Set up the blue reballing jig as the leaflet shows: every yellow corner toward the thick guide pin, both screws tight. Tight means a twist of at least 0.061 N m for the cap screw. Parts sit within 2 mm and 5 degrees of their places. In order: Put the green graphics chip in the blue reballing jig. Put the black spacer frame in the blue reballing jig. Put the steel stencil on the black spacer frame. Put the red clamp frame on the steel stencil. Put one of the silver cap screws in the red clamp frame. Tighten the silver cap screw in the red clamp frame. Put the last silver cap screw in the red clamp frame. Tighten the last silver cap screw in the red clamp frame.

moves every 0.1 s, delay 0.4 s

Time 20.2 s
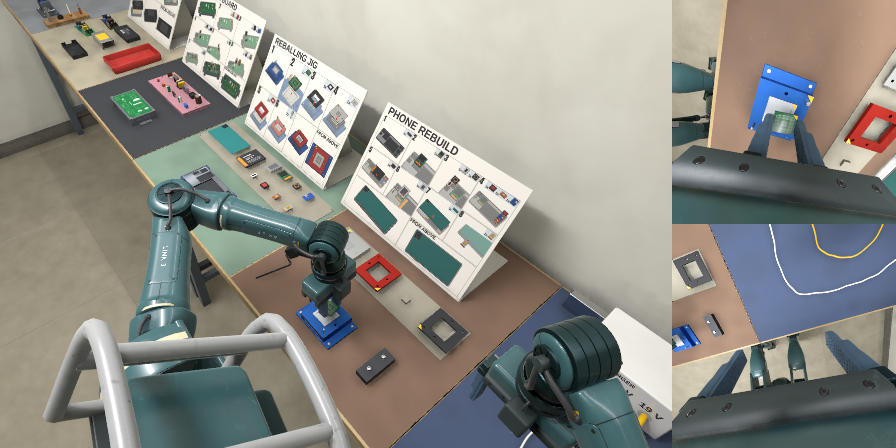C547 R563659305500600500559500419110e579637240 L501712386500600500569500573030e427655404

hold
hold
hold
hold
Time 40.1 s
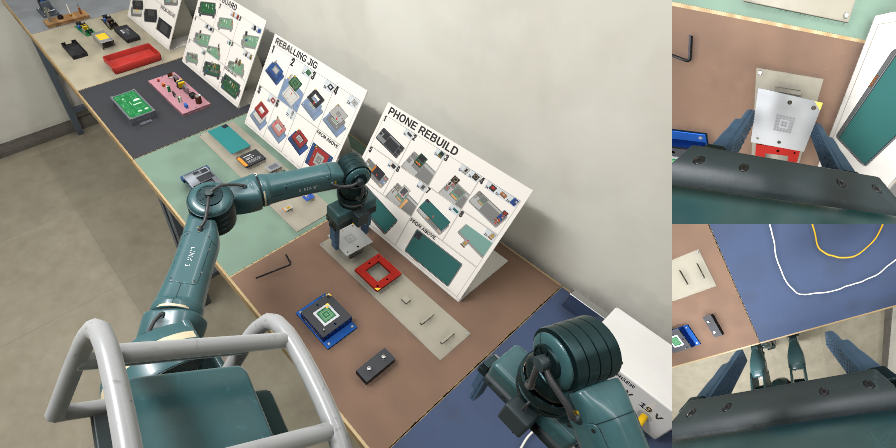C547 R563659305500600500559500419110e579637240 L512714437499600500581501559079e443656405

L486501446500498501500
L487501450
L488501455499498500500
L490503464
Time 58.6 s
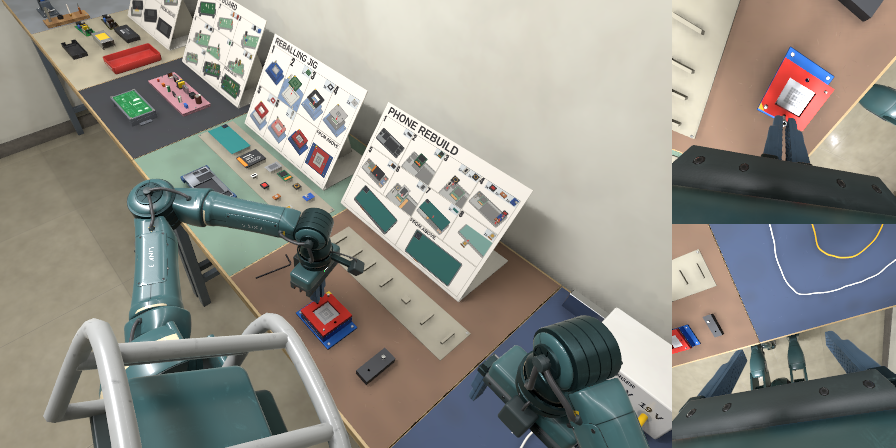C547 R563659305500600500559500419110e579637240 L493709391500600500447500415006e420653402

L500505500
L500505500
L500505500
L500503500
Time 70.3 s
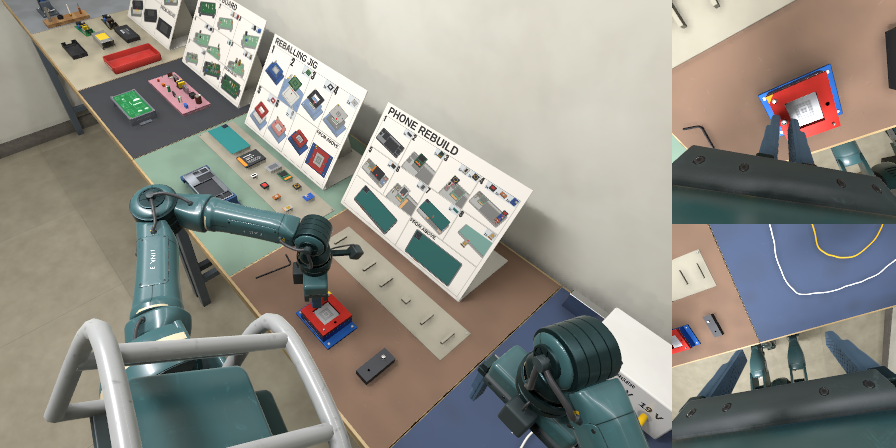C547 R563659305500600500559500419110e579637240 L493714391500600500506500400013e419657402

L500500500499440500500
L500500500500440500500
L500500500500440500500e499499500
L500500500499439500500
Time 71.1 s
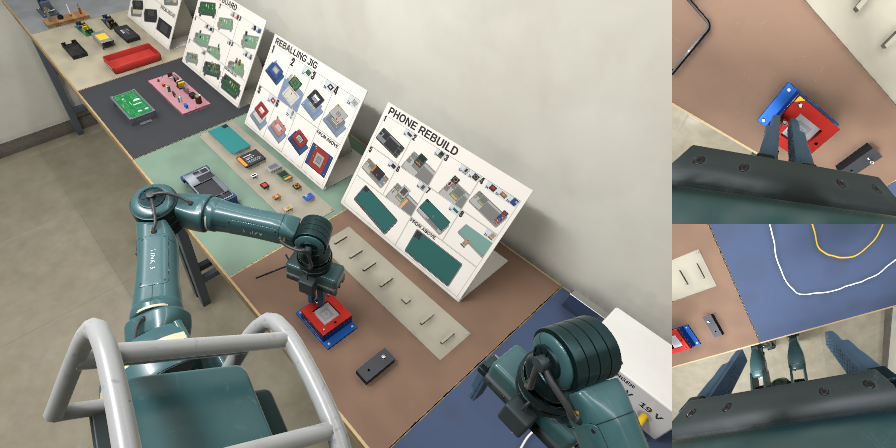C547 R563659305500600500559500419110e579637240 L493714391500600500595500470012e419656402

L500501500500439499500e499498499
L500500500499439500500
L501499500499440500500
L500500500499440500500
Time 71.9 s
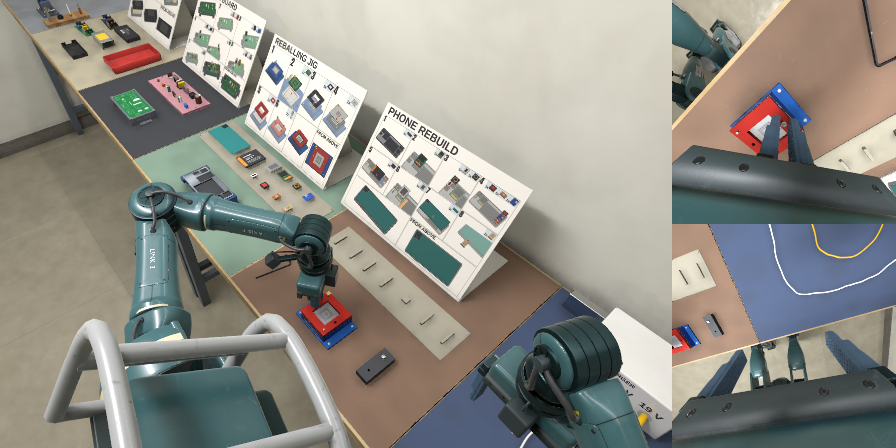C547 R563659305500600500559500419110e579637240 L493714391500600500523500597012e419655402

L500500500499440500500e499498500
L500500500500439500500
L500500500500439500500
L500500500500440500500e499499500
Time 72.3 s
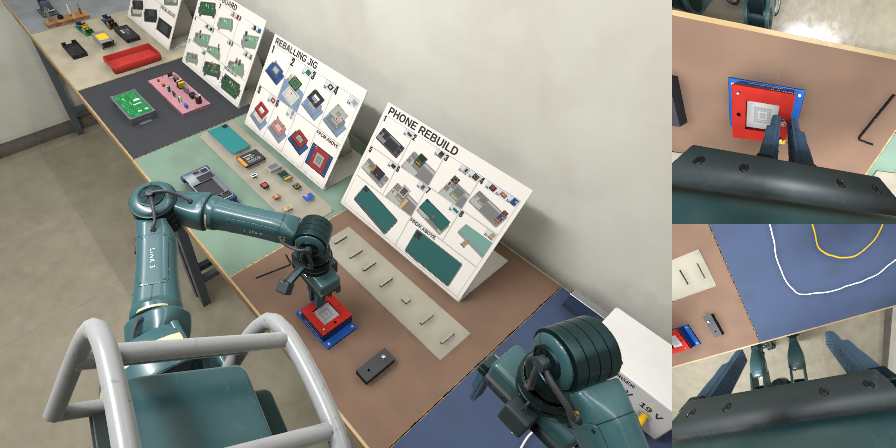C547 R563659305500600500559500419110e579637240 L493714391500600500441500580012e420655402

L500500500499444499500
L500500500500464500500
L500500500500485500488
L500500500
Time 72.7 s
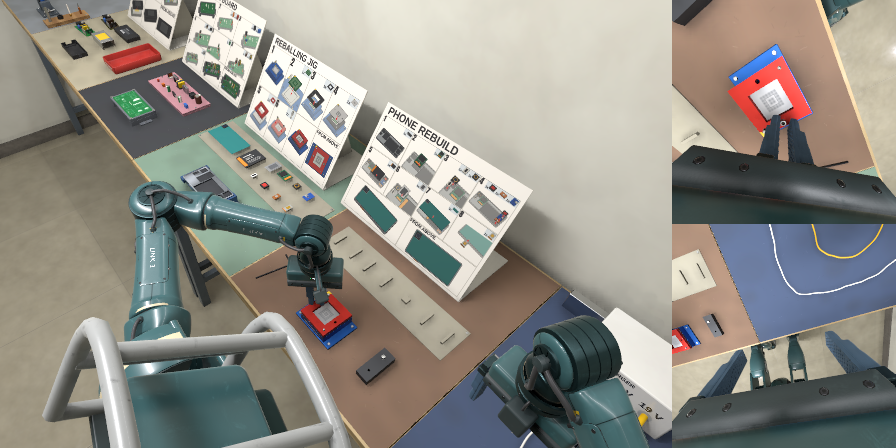C547 R563659305500600500559500419110e579637240 L493714391500600500400500495012e420654402

hold
hold
hold
hold
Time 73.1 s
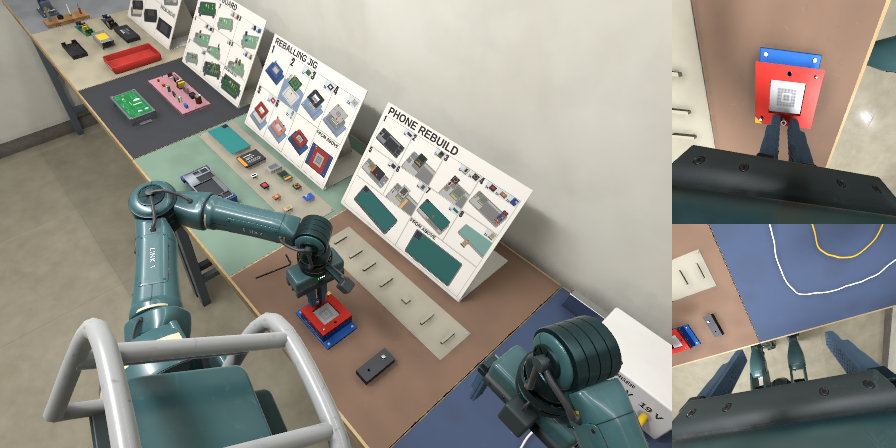C547 R563659305500600500559500419110e579637240 L493714391500600500417500444012e420654402

hold
hold
L499500499500504500500
L499500499500524501500e500498500
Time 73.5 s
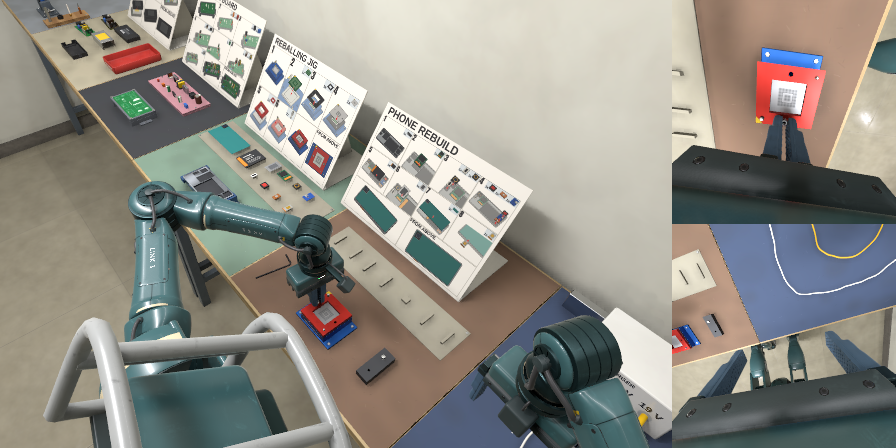C547 R563659305500600500559500419110e579637240 L493714391500600501417501444007e419654402

L499500499500547501500
L499500499500559501500
L499500499500561500500e500499499
L499500499500561501500
L499500499501561501500
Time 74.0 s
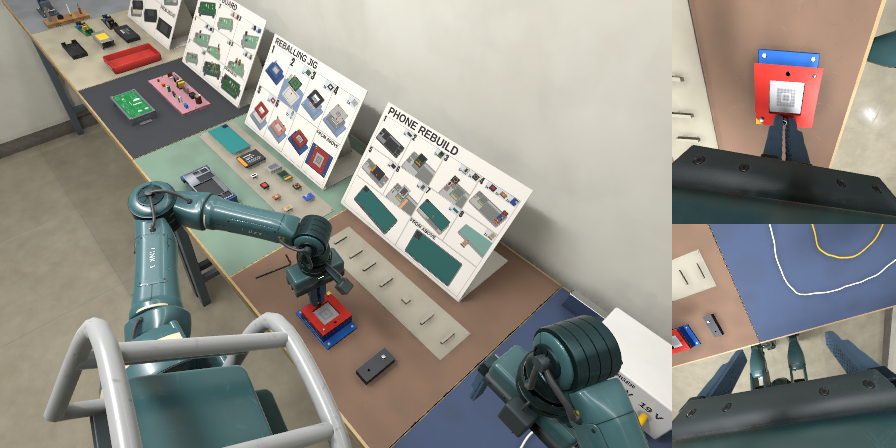C547 R563659305500600500559500419110e579637240 L493714391501600501414501449006e419654402

L499500500501561500500
L499500500500561500500
L499500500500561501500e501499500
L499501500501561501500
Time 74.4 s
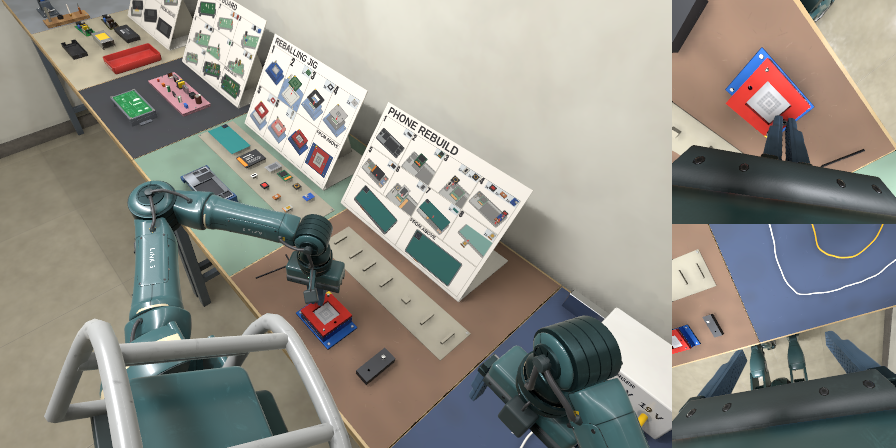C547 R563659305500600500559500419110e579638240 L494714391500600500408500538006e420654402

L500500500501560500500
L500500500500560500500
L500500500500560500500e499500500
L500500500500561500500
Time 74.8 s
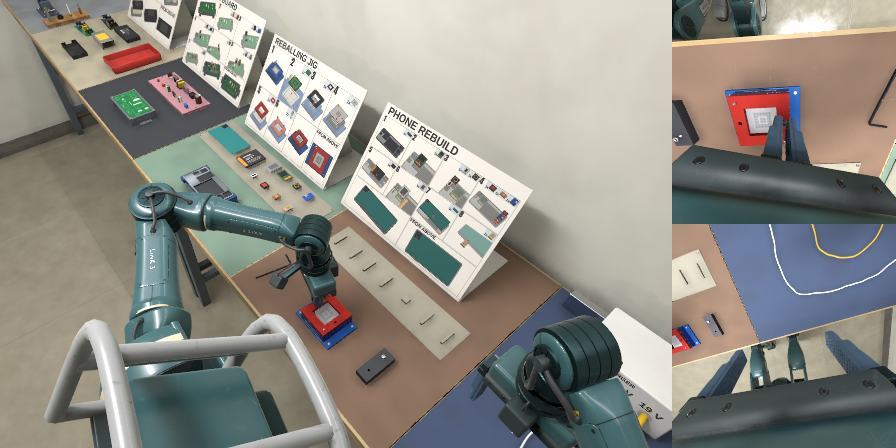C547 R563659305500600500559500419110e579637240 L493714391500600500460500592006e420655402

L500500499501561500500
L500500499501560500500
L499500499500560501500e500499500
L499500499500561501500
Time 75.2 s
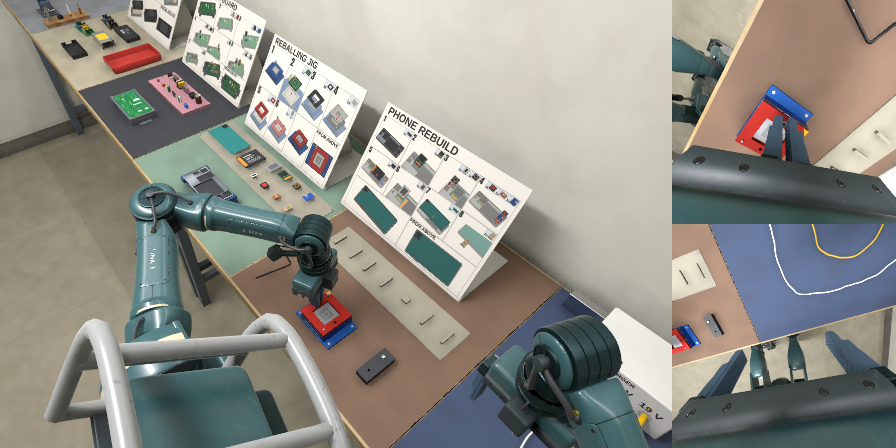C547 R563659305500600500559500419110e579637240 L493714391500600500554500584006e419656402

L499500499500561501500
L499501500501561500500
L499501500501560500500e500500500
L499500500501560501500
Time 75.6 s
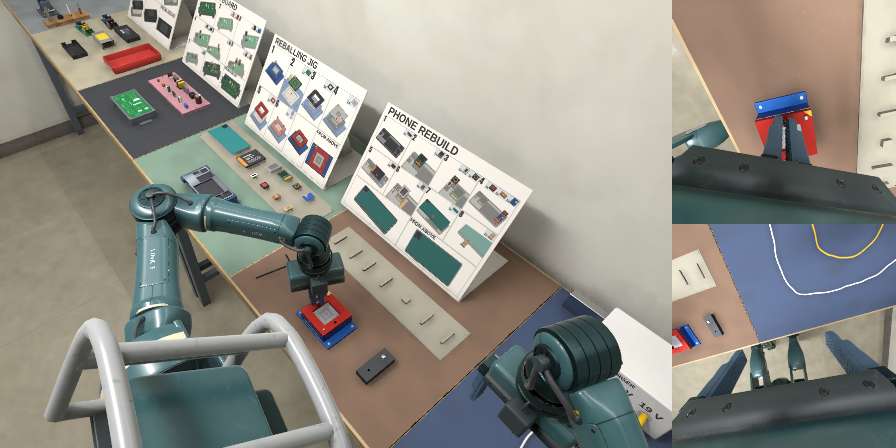C547 R563659305500600500559500419110e579637240 L493714391500600500599500513006e419656402

L499500500501560501500
L499500500500557501500
L499500500500537500500e501498499
hold
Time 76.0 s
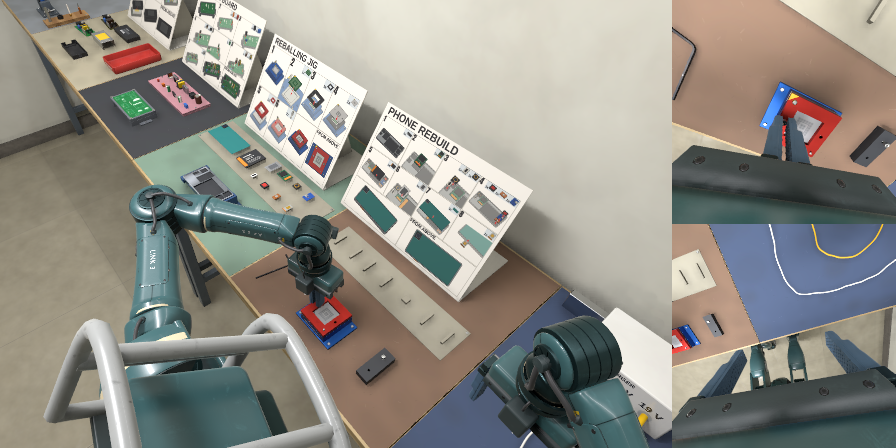C547 R563659305500600500559500419110e579637240 L493714391501600500574500432006e419657402

hold
L500500500500500501500
hold
hold
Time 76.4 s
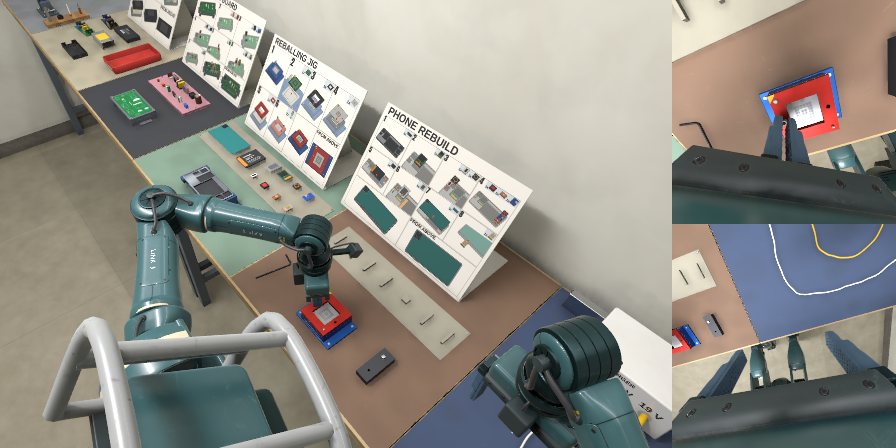C547 R563659305500600500559500419110e579637240 L493714391500600500509500400006e419657402

L499500500500500500514
L499500500500500500506
L500500500
hold
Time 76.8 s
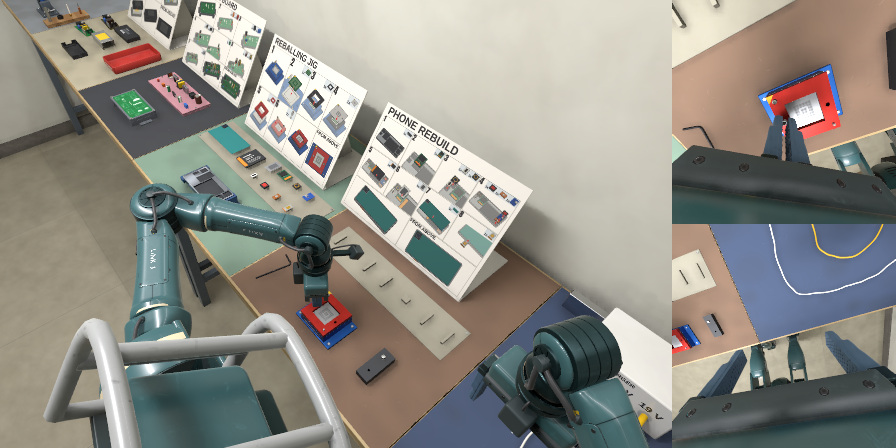C547 R563659305500600500559500419110e579637240 L493714391500600500506500400006e420656402

L501500500500496500500
L500500500500476500500
L500500500500454500500
L500500500500442499500
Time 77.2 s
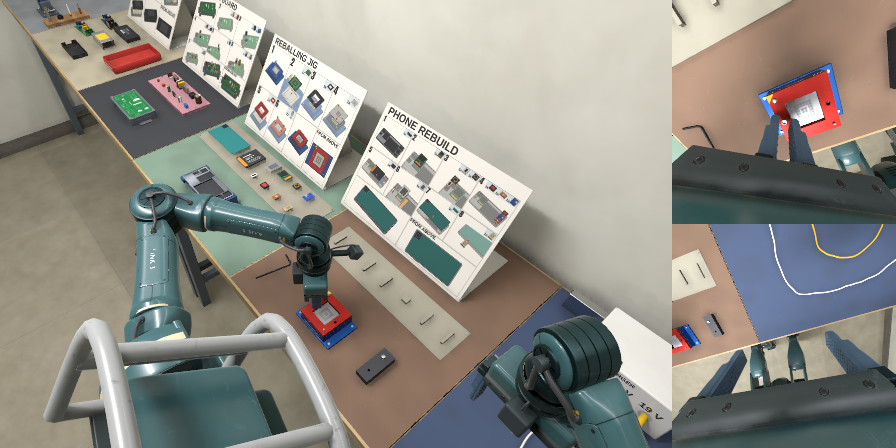C547 R563659305500600500559500419110e579637240 L493714391500600500506500400012e420656402

L500500500499439499500e499498499
L500500500499439500500
L500500500499440500500
L500500500499440500500
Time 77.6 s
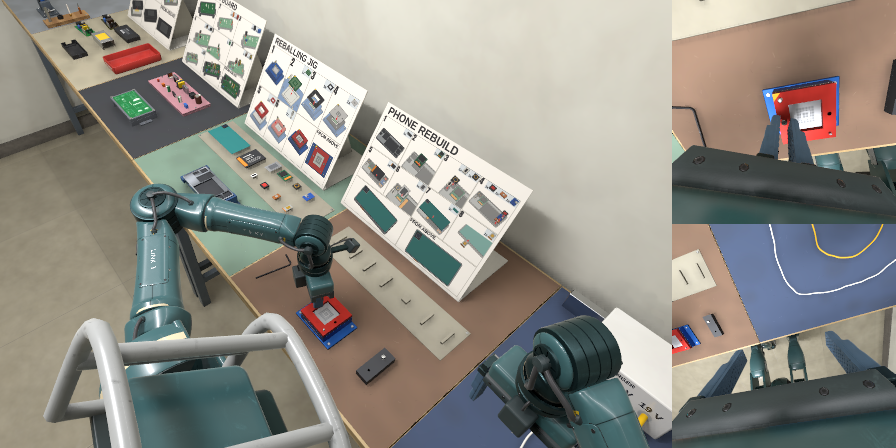C547 R563659305500600500559500419110e579637240 L493714391500600500539500408012e420656402

L500500500500439500500e499497500
L500500500500439500500
L500500500500440500500
L500500500499440499500
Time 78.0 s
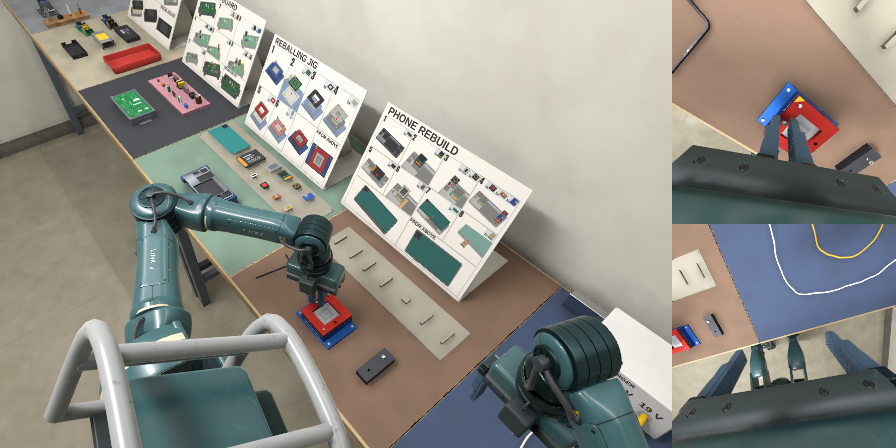C547 R563659305500600500559500419110e579637240 L493714391500600500595500470012e420656402

L500500500499439499500e500497499
L500500500499439500500
L500500500500440500500
L500500500500440500500
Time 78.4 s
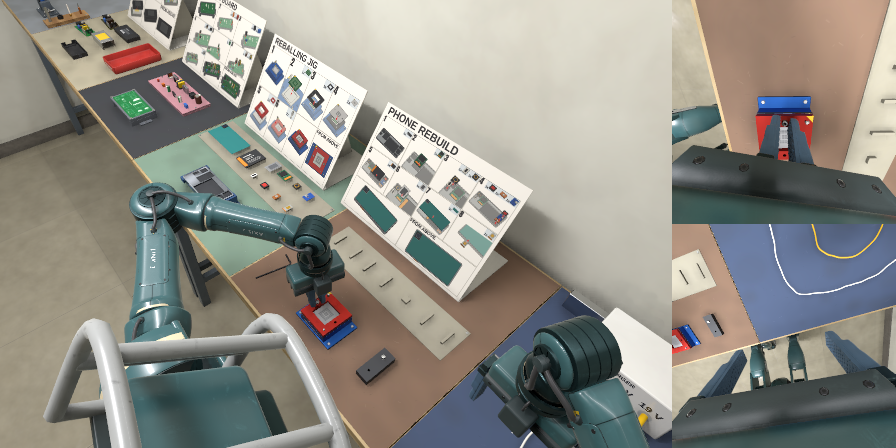C547 R563659305500600500559500419110e579637240 L493714391500600500584500554012e420656402

L500500500499439500500
L500500500499439500500e499499500
L500500500500440500500
L500500500500440500500
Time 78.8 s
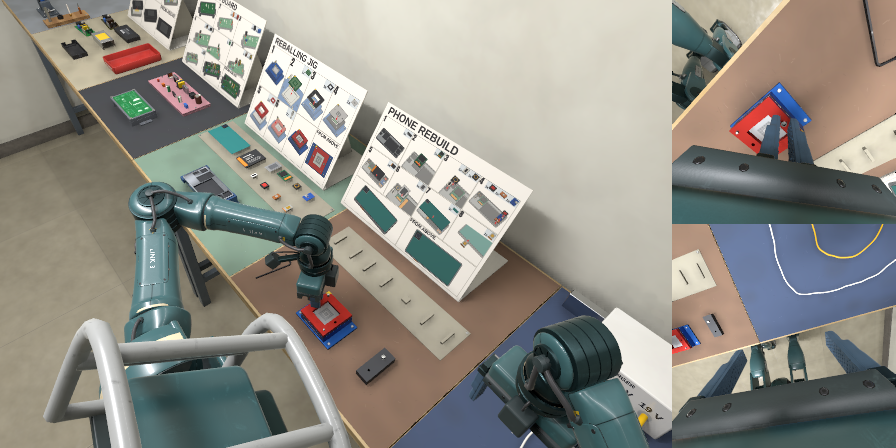C547 R563659305500600500559500419110e579637240 L493714391500600500513500599012e420655402

L500500500499440500500e500496499
L500500500499439500500
L500499500500439500500
L500500500500440500500
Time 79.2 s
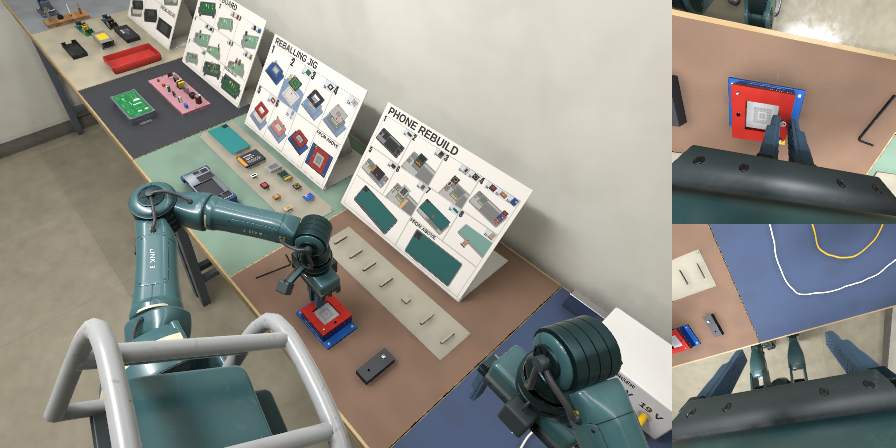C547 R563659305500600500559500419110e579637240 L493714391500600500440500580012e420655402

L500500500500444500500
L500500500500464500500
L500500500500486500488
hold
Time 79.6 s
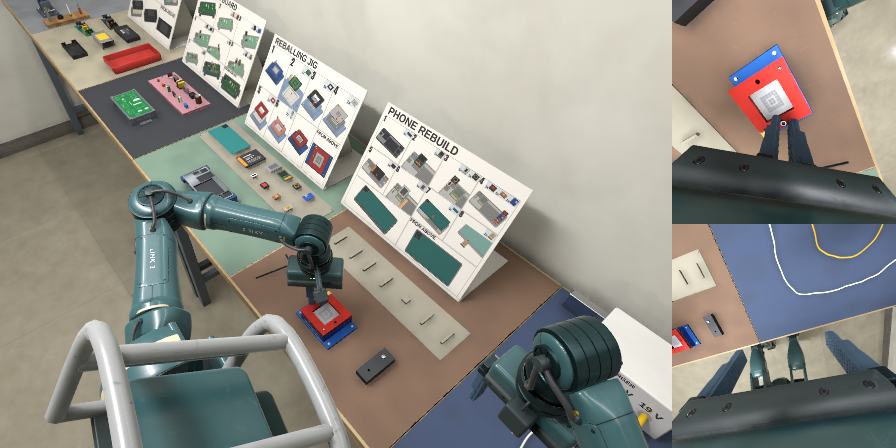C547 R563659305500600500559500419110e579638240 L493714391500600500400500495012e420654402

hold
L499500500500500500500
L499500500500504500500
L499500500500524500500e498498500
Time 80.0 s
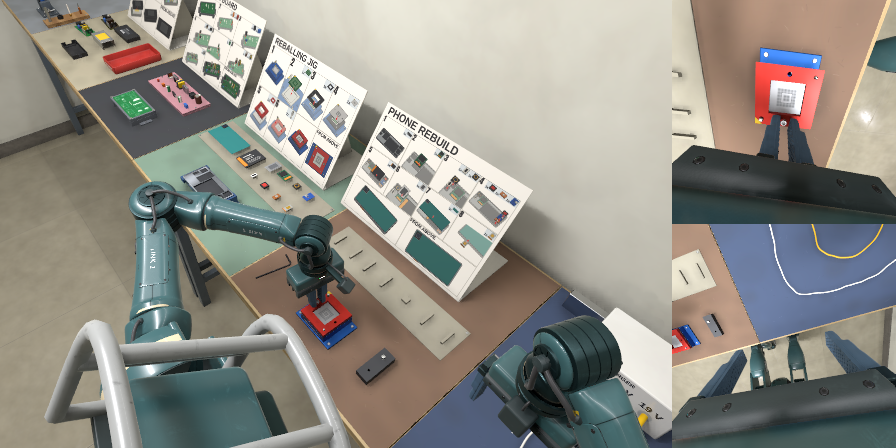C547 R563659305500600500559500419110e579638240 L493714391500600500417500445012e420654402

L499500500500546500500
L499500499500558501500
L499501499501561501500
L499501499501562501500e500499500
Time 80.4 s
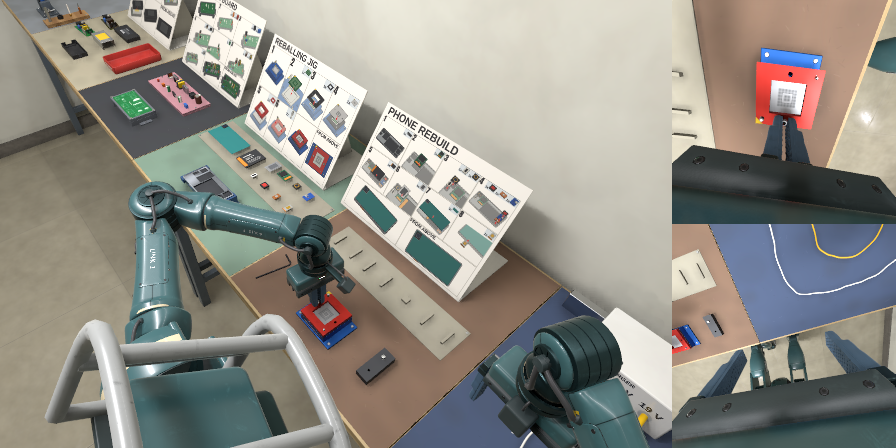C547 R563659305500600500559500419110e579638240 L493714391500600500416500446006e420655402

L499501500500561500500
L499500500500561501500
L499500500501561501500
L499500500501561500500e500498499
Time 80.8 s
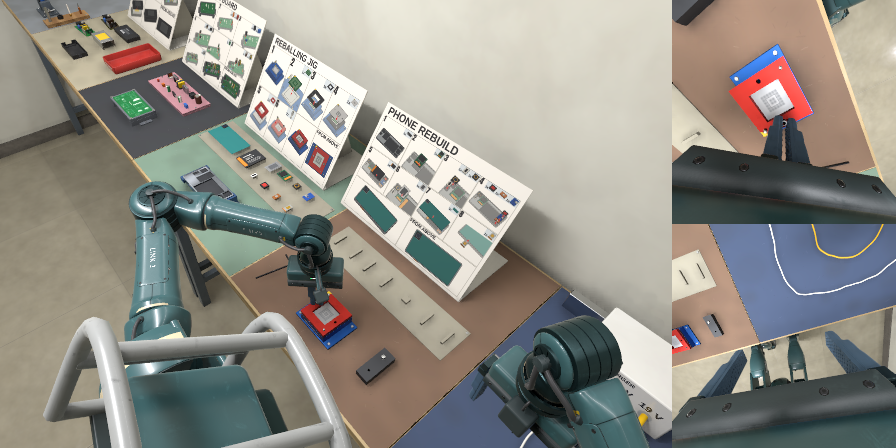C547 R563659305500600500559500419110e579637240 L494714391500600500401500517006e420655402

L499500500500561500500
L499500500500561500500
L499500500501561500500
L499500500501560500500
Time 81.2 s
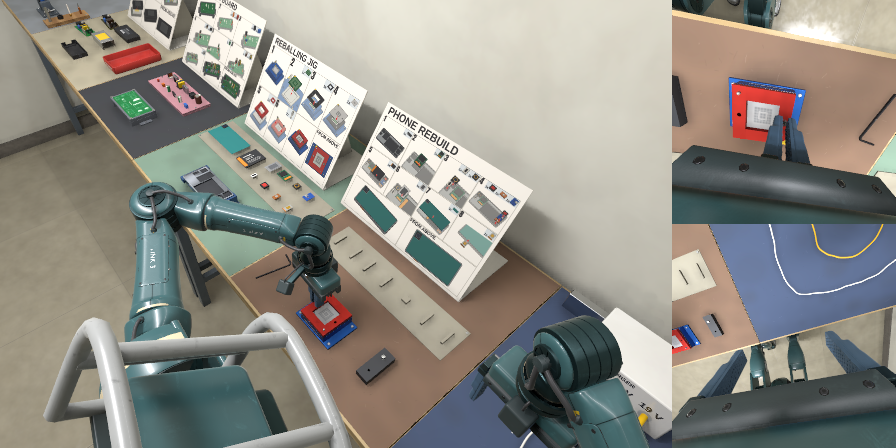C547 R563659305500600500559500419110e579637240 L493714391500600500450500587006e420655402

L499500500501560501500e501498500
L499500500501561501500
L499500499501561501500
L499500499500561501500
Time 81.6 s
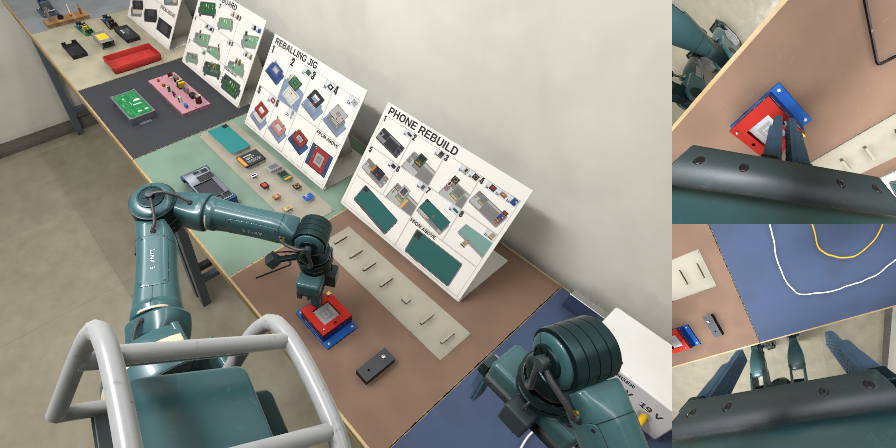C547 R563659305500600500559500419110e579637240 L493714391500600500524500597006e419656402

L499500499500560501500e501499500
L499500499500560501500
L499500499501560501500
L499501500501561501500
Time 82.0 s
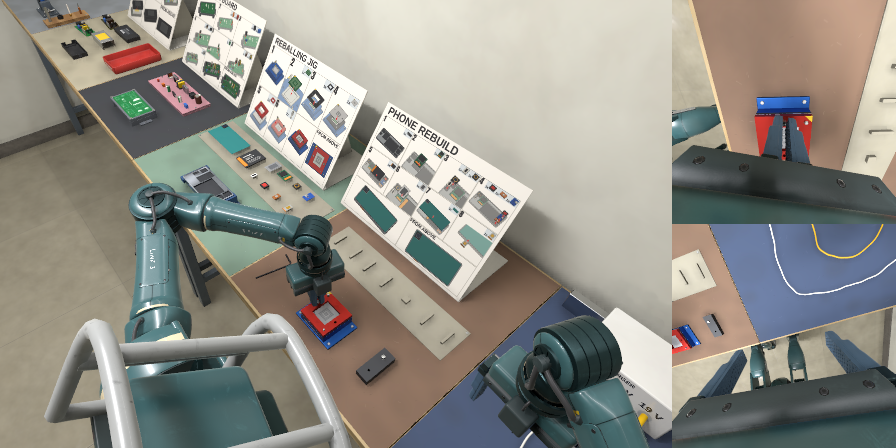C547 R563659305500600500559500419110e579637240 L493714391500600501594499534006e419656402

L499501500500561500500e498501500
L499501501500561500500
L500500501501556500500
L500500500501536501500
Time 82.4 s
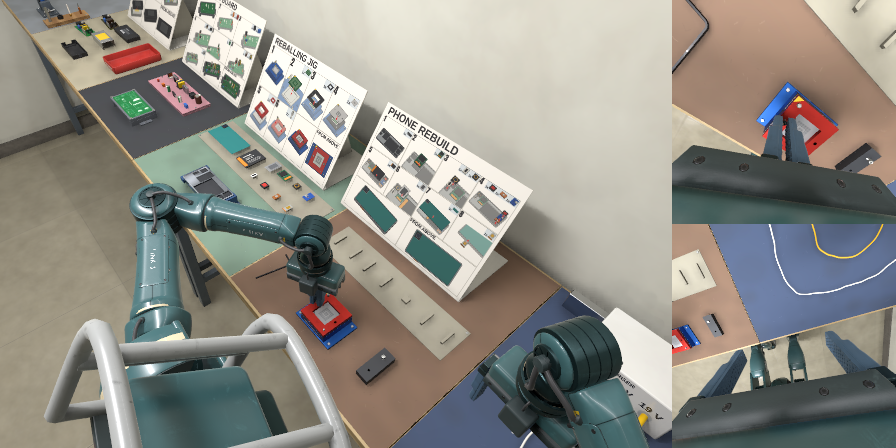C547 R563659305500600500559500419110e579637240 L493714391500600500592500460006e420656402

hold
L500500500500503500500
hold
hold
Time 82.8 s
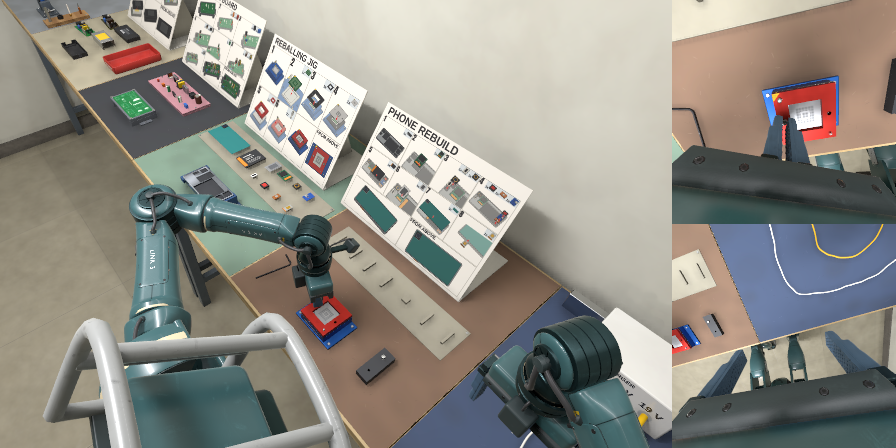C547 R563659305500600500559500419110e579637240 L493714391500600500519500402006e419657402

L500500500500499500514
L500500500500499500506
L500500500500500500500
hold
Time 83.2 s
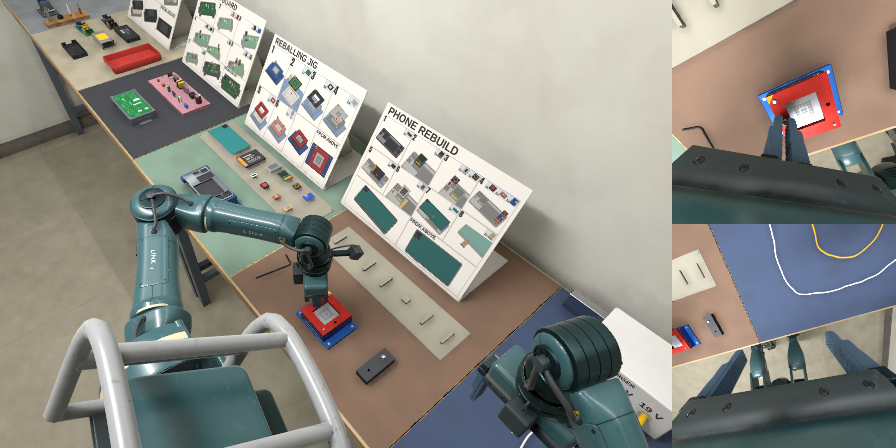C547 R563659305500600500559500419110e579637240 L493714391500600500506500400006e419657402

L500500500500496500500
L500500500500476500500
L500500500500454500500e500497500
L500500500499442500500
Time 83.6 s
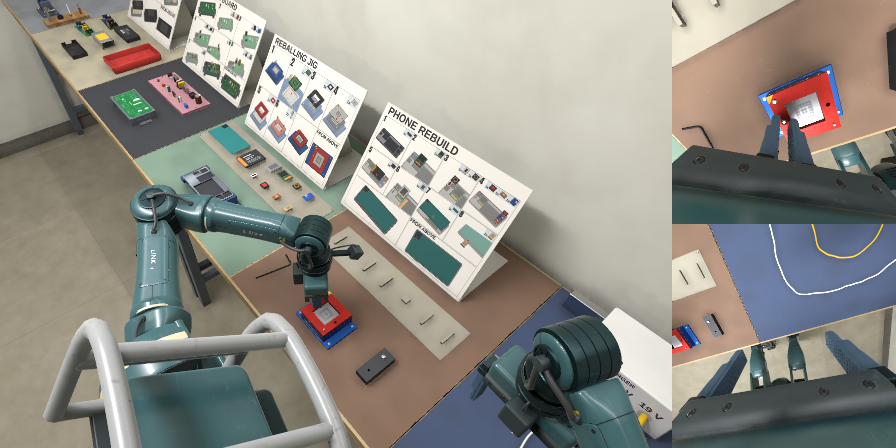C547 R563659305500600500559500419110e579637240 L493714391500600500507500400012e419657402

L500500500499440500500
L500501500499439500500e500497499
L500500500500439500500
L500499500500440499500
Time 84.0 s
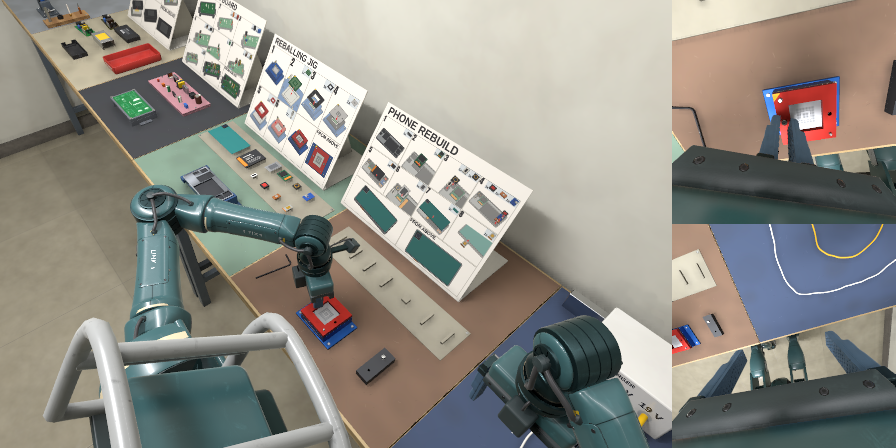C547 R563659305500600500559500419110e579637240 L493714391500600500539500408012e420657402

L500500500499440499500
L500500500499439500500
L500500500499439500500e500498500
L500500500500440500500
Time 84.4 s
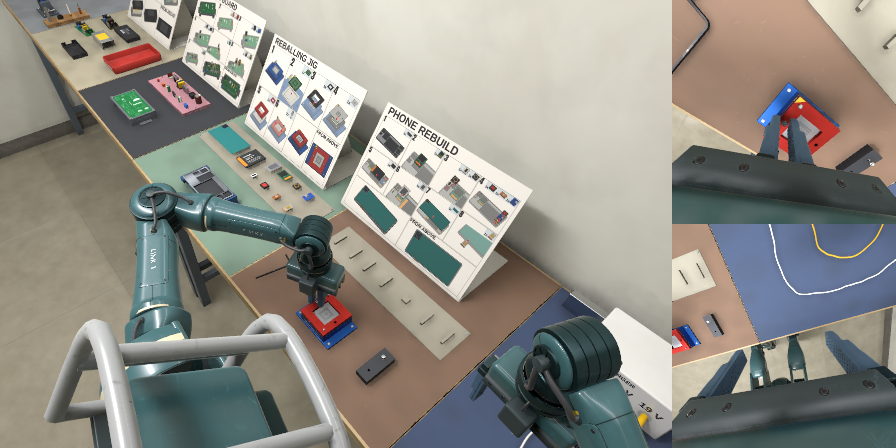C547 R563659305500600499559500419110e579638240 L493714391500600500596500471012e420656402

L500500500500440500500
L500500500499440500500e499499500
L500500500499439499500
L500500500500439500500
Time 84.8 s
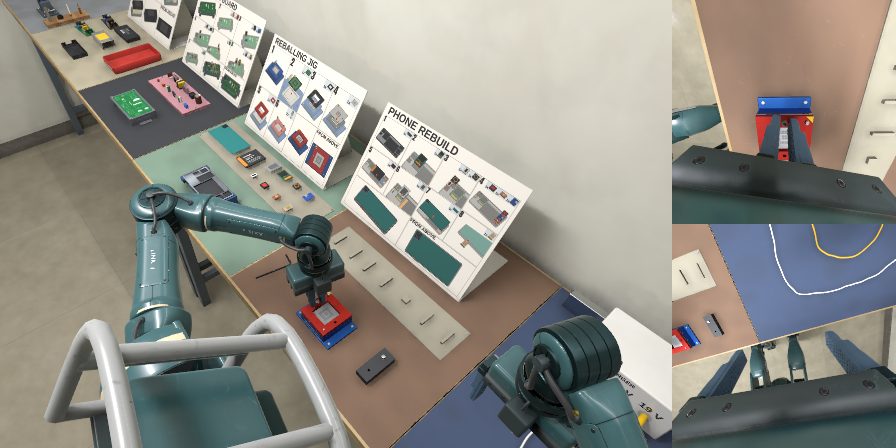C547 R563659305500600500559500419110e579637240 L493714391500600500584500554012e419656402

L500500500500440500500e501496499
L500500500500440500500
L500499500499440500500
L500500500499440500500
